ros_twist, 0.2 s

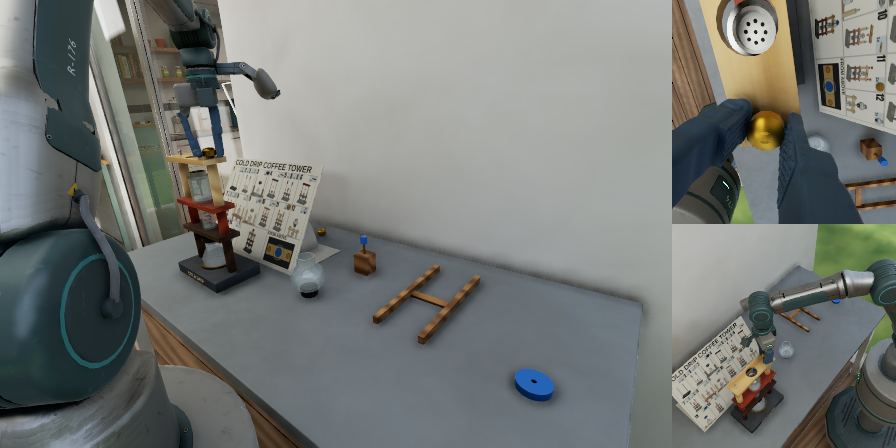R 509 336 332, 1 1 -100, 80 -60 0, 28. Base. Camera -23 -320 423, 79 51 -34, 52 -85 -7

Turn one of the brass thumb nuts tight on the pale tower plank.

twist: {linear: {x: -0.002, y: 0.002, z: 0.000}, angular: {x: 0.00, y: 0.00, z: -0.04}}
gripper: {position: 0.020}
cmd_vel: {linear: {x: 0.000, y: 0.000}, angular: {z: 0.00}}
